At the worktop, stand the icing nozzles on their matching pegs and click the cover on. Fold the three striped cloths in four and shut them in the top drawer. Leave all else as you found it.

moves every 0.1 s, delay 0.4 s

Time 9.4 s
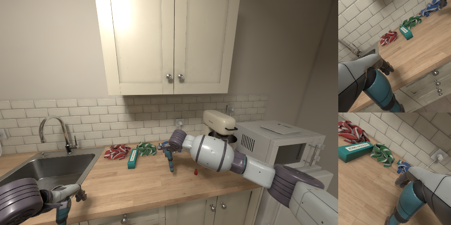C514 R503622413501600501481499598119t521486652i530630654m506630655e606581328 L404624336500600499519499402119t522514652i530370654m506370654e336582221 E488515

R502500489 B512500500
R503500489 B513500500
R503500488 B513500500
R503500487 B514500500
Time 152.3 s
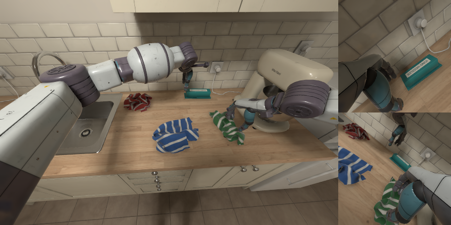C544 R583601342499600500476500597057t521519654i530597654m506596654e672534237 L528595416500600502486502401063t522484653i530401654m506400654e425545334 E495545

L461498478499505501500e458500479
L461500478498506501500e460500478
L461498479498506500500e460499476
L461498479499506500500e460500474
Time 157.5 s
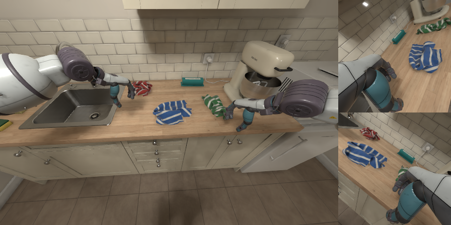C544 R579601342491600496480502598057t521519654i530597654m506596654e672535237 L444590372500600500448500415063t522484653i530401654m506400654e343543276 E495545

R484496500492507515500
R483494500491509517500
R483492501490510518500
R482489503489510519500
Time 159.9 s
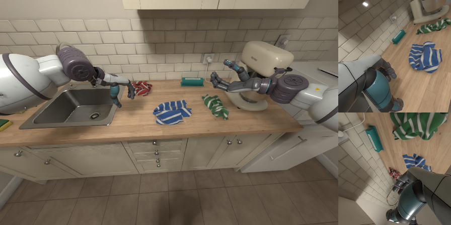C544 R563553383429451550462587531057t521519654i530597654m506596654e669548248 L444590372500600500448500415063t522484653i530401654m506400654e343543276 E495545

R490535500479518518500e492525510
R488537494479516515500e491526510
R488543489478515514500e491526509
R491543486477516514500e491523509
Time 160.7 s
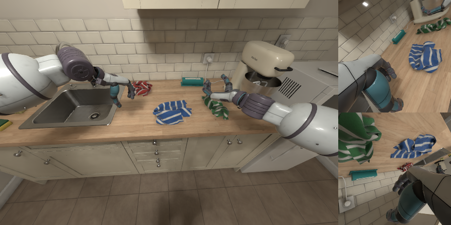C544 R566579392506480598420558517057t521519654i530597654m506596654e663570257 L444590372500600500448500415063t522484653i530401654m506400654e343543276 E495545

R522524494474517520500e498504500
R523517497477517520500e500500499
R523510499479517520500e501498499
R521506499481516521500e502498498
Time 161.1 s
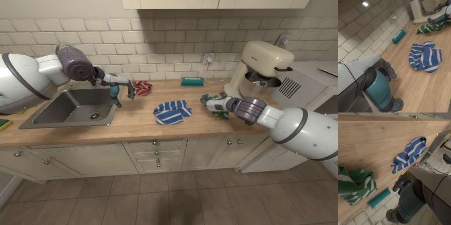C544 R569597386528519594412545517057t522519654i530597654m506596654e661575258 L444590372500600500448500415063t522484653i530401654m506400654e343543276 E495545

R519501498483515520500e502497497
R517498498483514519500e502497498
R515494498485513519500e502496498
R512494497485513518500e502497498
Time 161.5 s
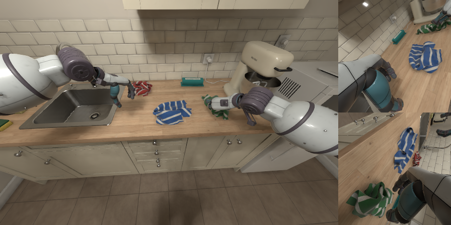C544 R579606384536557574407524528057t521519654i530597654m506596654e660576258 L444590372500600500448500415063t522484653i530401654m506400654e343543276 E495545

R510491496486512517500e502497498
R508488496488511517500e501497498
R506490496489510516500e502499497
R506488497489509514500e501498499
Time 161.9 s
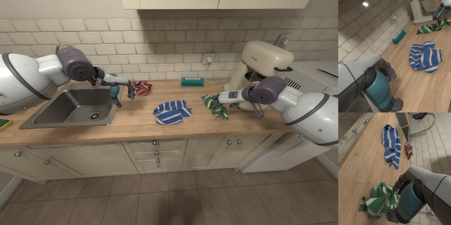C544 R586606381527583548411503545057t522519654i530597654m506596654e662574256 L444590372500600500448500415063t522484653i530401654m506400654e343543276 E495545

R505488496490507513500e501498499
R504486497491506512500
R503489496492506511500
R503488498493505510500
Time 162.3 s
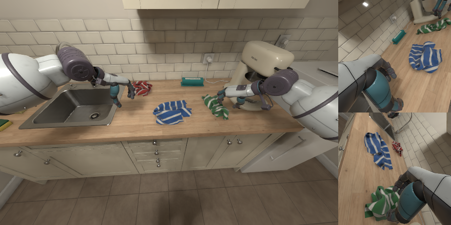C544 R588601379512595530419491558057t521519654i530597654m506596654e662573255 L444590372500600500448500415063t522484653i530401654m506400654e343543276 E495545

R502490498494504508500
R502491498495504507500
R502492498496503506500
R501494499497502505500
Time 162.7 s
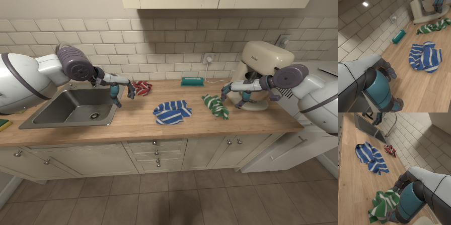C544 R589596377498598519427485566057t521519654i530597654m506596654e663572254 L444590372500600500448500415063t522484653i530401654m506400654e343543276 E495545

R501496499498501503500
hold
R500499500
hold
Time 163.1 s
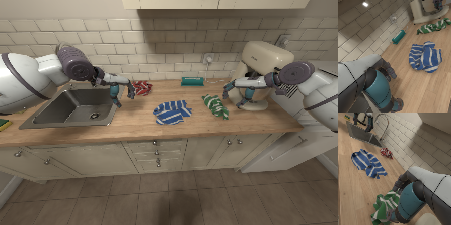C544 R589593376490598514431483570057t521519654i530597654m506596654e663571254 L444590372500600500448500415063t522484653i530401654m506400654e343543276 E495545

R500500500
hold
L502501500500499500500t500497500i500502500m500502500
L511502500500496500500t500494500i500505500m500505500
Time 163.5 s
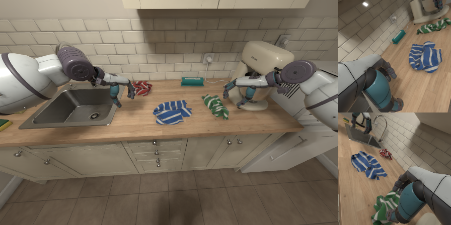C544 R590592375488598513431483571057t521519654i530597654m506596654e663571254 L444590372500600500448500415063t522484653i530401654m506400654e343543276 E495545

L522505500500492500500t500490500i500509500m500508500
L533507500500487500500t500489500i500510500m500510500
L541509500500484500500t500495500i500503500m500501500e522505533
L545510499501483500500t501483497i500510498m500505499e527505538
L545510499501482500500t500502500i500501500m500502500e531506540
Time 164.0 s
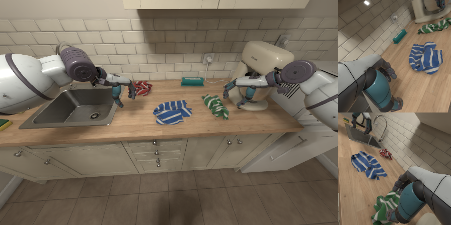C544 R590592376488598513431483571057t521519654i530597654m506596654e664571254 L449591372500600500453500412053t522479653i530406654m506405654e345544279 E495545

L544511498500482500500t500500501i500501501m500504501e535509541
L544509500500483500500t500494500i500505500m500503500e540508542
L545511499500483501500t502476494i499515496m501507498e544509542
L545510499500483501500t500498500i500501500m500501500e548509541
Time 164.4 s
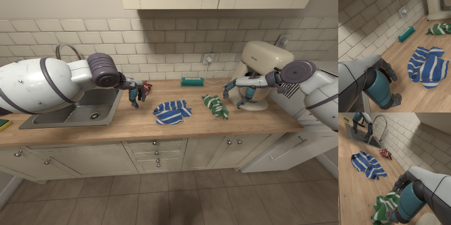C544 R590592375488599513431483571057t521519654i530597654m506596654e663571254 L464594371500600500473500404035t522467652i530414654m506410654e352545289 E495545

L545509500501483501500t499510502i500493502m500498501e550509539
L544511499501483501500i500489502e553510536
L544510499500482501500e557510534
L544509499500483500500t500503500i500499500e557509530
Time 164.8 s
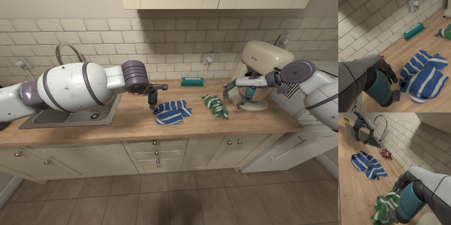C544 R590592376488599513431483571057t521519654i530597654m506596654e663571254 L485599371501600499502499400014t523455650i529423652m506416653e373550310 E495545

L541511499500484500500e553510525
L536509499500486501500e547498521
L528506499500489501500e537485516
L519503500501493500500e525481511
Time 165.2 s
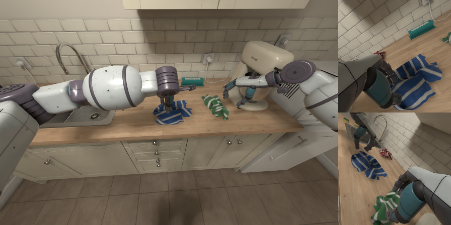C544 R590592376488599513431483571057t521519654i530597654m506596654e663571254 L503603370501600500527500404038t521471653i530413654m506413655e396555324 E495545

L509502500500497500500e512488506
L502501500500499500500
hold
hold
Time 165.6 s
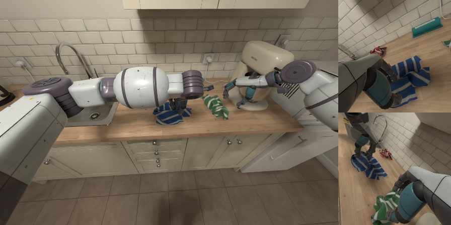C544 R589592376488598513431483571057t521519654i530597654m506596654e663571254 L515606370500600500543500410038t521471653i530413655m506413655e412551331 E495545

R493501503499497499500t500503499i500498500m500498500 L501504500t500499500i500501500m500501500e501497500
R486502507499492498500t500506499i500495500m500495500 L502508500t500495499i500504499m500502499e502493501
R478503512498487497500t500505500i500492500 L503512502t500499500i500501500m500502500e504489502
R473505514498485496500t500504500i500495500m500495500 L503515503m500501500e504495502
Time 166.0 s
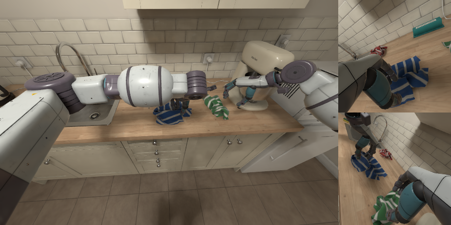C544 R590592375488598513431483571057t521519654i530597654m506596654e663571254 L516606369500600500544500410038t521471653i530413655m506413655e413550331 E495545

R470504515498483496500t500503500i500496500m500495500 L504514503
R471504513497483496500t500503500i500496500 L503514501
R473503512497483496500t500503500i500497500m500497500 L503512501
R475504511498483495500t500503500 L503512501
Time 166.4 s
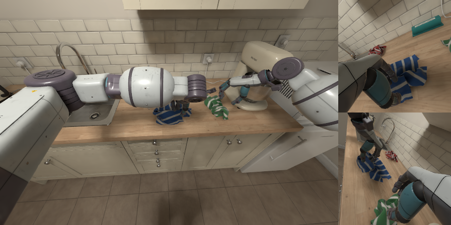C544 R582594380490599509420487559045t522525653i530590654m506591654e656579267 L517611370500600500544500410034t521469653i530415655m506414654e415547332 E495545

R476505510498483495500t500505499i500497499m500498499 L502512500
R477505510498484496500t499500500i500499500m500499500 L501511500
R478505509498486497500t500502500i500499500 L501510501
R480505507499488498500t501511498i500494499m500497500 L501509501e501501500
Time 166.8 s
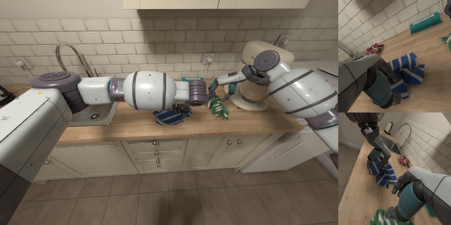C544 R570596385495600503407494538038t522528653i530586654m506587654e645584284 L519616370500600500544500410035t521470653i530414655m506414655e416550332 E495545

R482505506500490499500t500501500i500501500m500500501 L500508500
R483505506500491500500 L500507499
R483506507500491500500t499494501 L500508499
R483507507500491500500m500501500 L500508500
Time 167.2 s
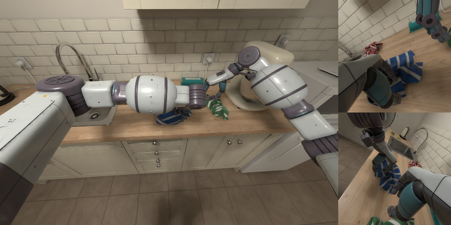C544 R562598388499600500402499519035t522530653i530585654m506586654e637585294 L519620371500600500544500410035t521470653i530414655m506414655e417552332 E495545

R484507506500492500500 L500507500
R485506505500492500500 L500507500
R486506505500492500500 L500506500
R486506505501492500500 L500506500
